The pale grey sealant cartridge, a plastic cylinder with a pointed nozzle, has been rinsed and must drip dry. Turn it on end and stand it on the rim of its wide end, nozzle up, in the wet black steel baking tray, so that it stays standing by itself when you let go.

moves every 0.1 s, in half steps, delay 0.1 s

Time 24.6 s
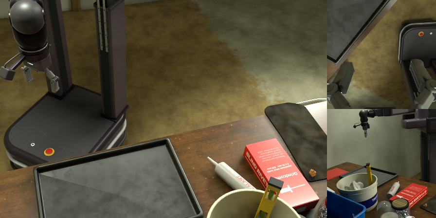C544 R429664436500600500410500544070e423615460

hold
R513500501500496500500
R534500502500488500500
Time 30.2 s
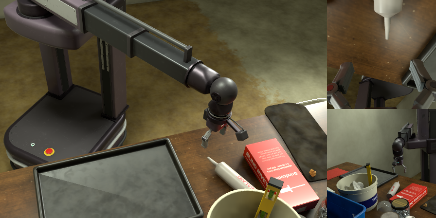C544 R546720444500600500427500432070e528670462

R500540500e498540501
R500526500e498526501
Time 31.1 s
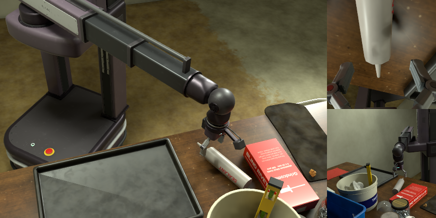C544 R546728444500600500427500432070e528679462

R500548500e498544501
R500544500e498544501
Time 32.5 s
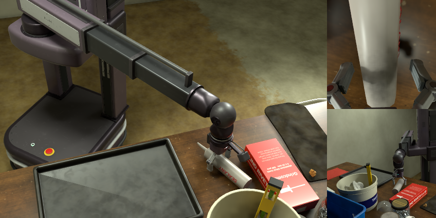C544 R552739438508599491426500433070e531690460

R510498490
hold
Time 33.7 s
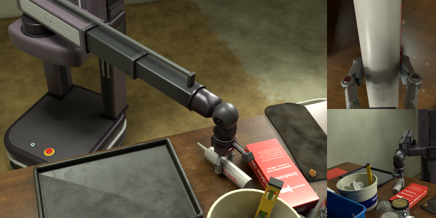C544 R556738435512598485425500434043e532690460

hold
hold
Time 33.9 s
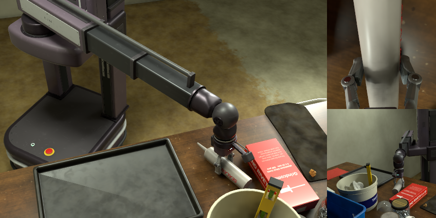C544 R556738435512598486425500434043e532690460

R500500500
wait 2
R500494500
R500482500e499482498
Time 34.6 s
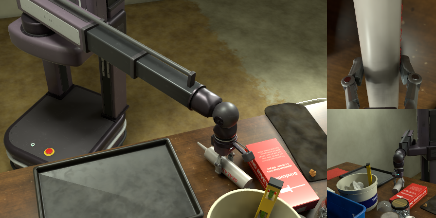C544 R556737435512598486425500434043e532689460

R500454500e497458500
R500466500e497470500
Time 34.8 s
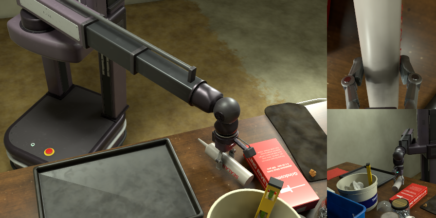C544 R556732435512598486425500434043e532684460

hold
hold
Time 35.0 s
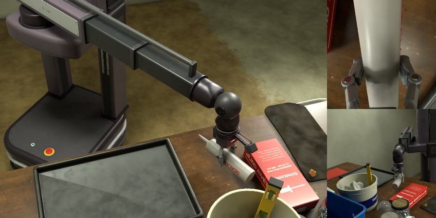C544 R556728435512598486425500434043e532680460

hold
R498498501
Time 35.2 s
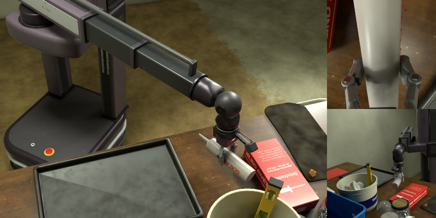C544 R556728435512598486425500434043e532679460

hold
R497498500500498500500
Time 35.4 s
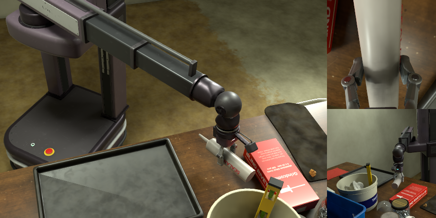C544 R556727435512598486425500434043e532679460

R490500497497494502500
R478498494492488509500
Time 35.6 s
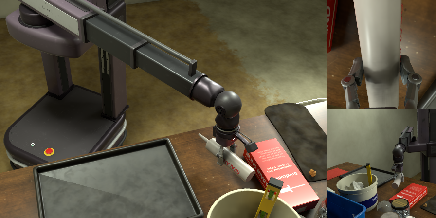C544 R556727435512598486425500434043e532679460

R466498490486480515500
R456496488484476519500
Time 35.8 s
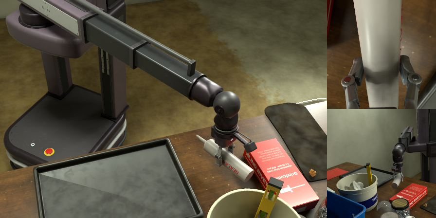C544 R554727434510598483428496430043e531679460

R452494485484474522500
R452492485483474525500
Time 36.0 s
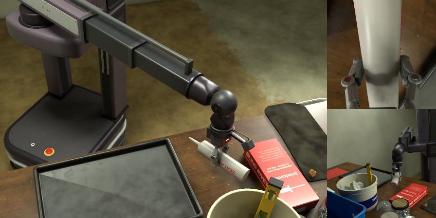C544 R549727433505597478436486425043e529680461

R452490485483474525500
R452490485486474525500
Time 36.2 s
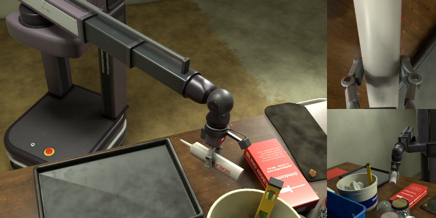C544 R544726431499596472445476420043e527679463

R451486487487476527500
R451486487487476527500
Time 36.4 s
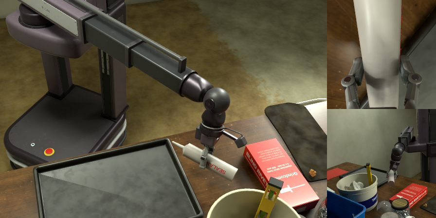C544 R539726429493594466456467417043e524680464

R453484487487476527500
R452484485488476528500
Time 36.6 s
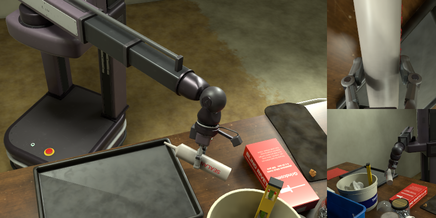C544 R533724428487591461468459415043e522679465

R452482485490478530500
R452480485492478530500
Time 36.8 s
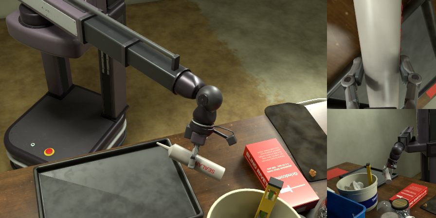C544 R528722426481587455481452414043e520680466

R451478487491478531500
R451476487491480531500
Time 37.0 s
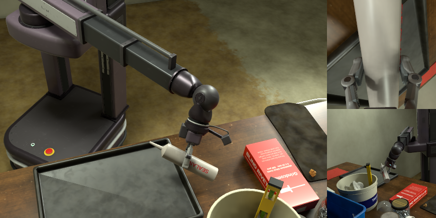C544 R523720424475583451494448415043e517680466

R451474487494480532500
R452474485495482534500
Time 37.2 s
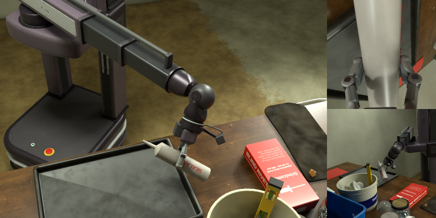C544 R518718422470578445507445417043e515680467

R452474485495482534500
R452472485495484534500
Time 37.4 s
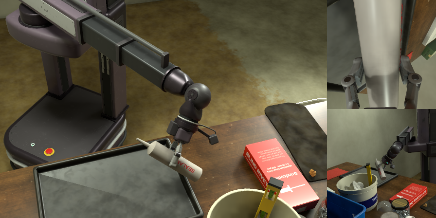C544 R512715421464573442520445419043e512679468

R451470487496484535500
R451468487497486537500
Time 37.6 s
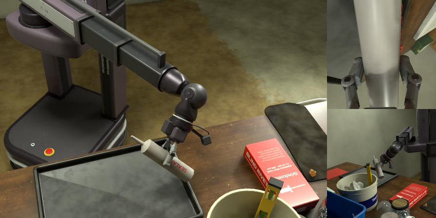C544 R507712419459567438532447422043e510680468

R449468485499488536500
R451468484499488536500
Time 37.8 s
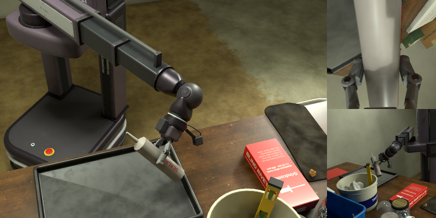C544 R503710418455562435541450424043e507680468

R452466485500490537500
R452464488500490537500
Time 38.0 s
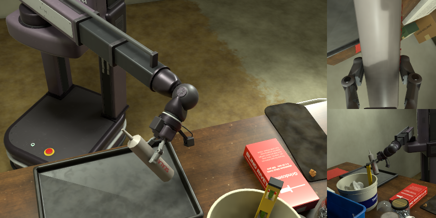C544 R496706415449553432553457427043e504680467

R451464487500492537500
R451462487501494539500
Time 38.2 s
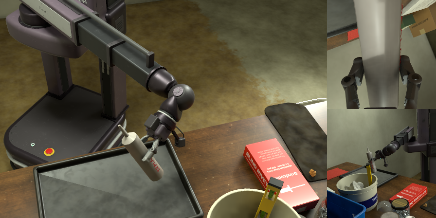C544 R491702414445546430562466429043e501680467

R452462485504496539500
R453464487503496538500
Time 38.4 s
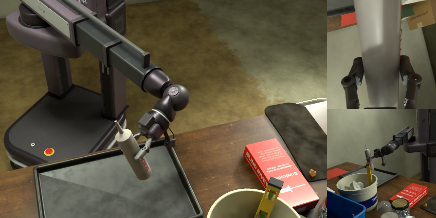C544 R485698412441537429568476431043e498680466

R459468488504498532500
R466474490502500526500
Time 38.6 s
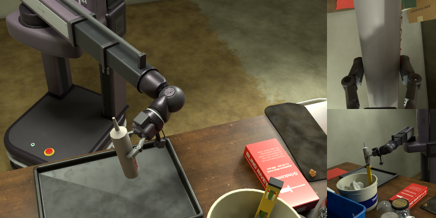C544 R480694410437529428572487431043e495680465

R475480493501500519500
R485486496502500513500
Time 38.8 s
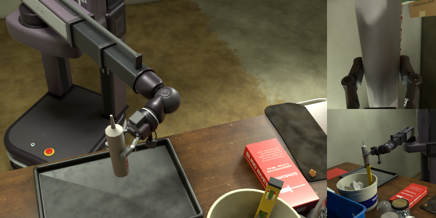C544 R476691409434524429573495431043e493680464

R492492499500500507500
hold
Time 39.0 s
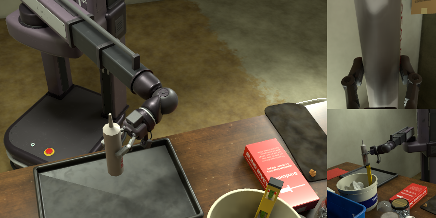C544 R474690408433521429573499431043e492680463

hold
hold
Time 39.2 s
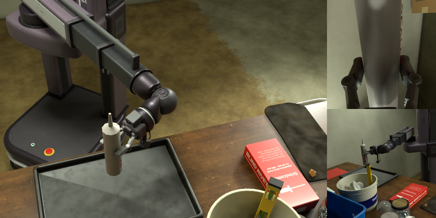C544 R474689408433520429573499431043e491680463

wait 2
R501508502e501510502
R500522500e501524502
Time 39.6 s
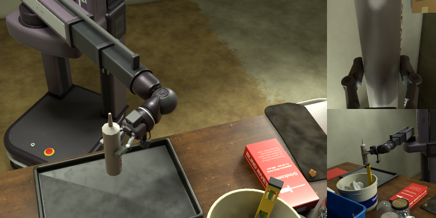C544 R474689408433520429573499431043e491680463

R500536500e500536500
R500548500e500542500
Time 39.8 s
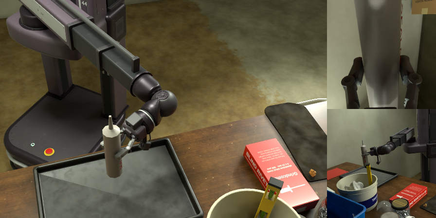C544 R474693408433520429573499431043e491682463

R500556500e500544500
R500554500e499544498
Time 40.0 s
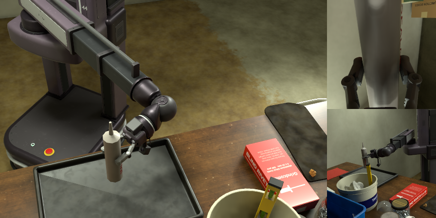C544 R474696408433520429573499431043e491687463

R500550500e500544500
R500548500e500544500
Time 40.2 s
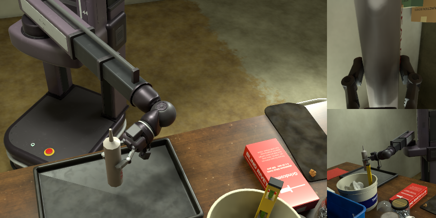C544 R474702408433521429573499431043e491692463

R500548500e500544500
R500548500e500544500
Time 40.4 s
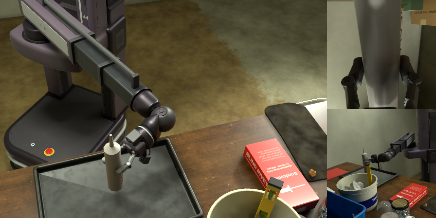C544 R474708408433521429573499431043e491697463

R500544500e500544500
R500532500e501540502
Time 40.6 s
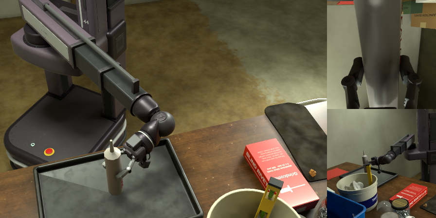C544 R474713408433521429573499431043e491702463

R500516503e501522502
hold
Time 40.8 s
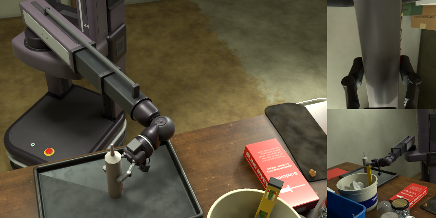C544 R474717408433520429573499431043e492706463

hold
hold
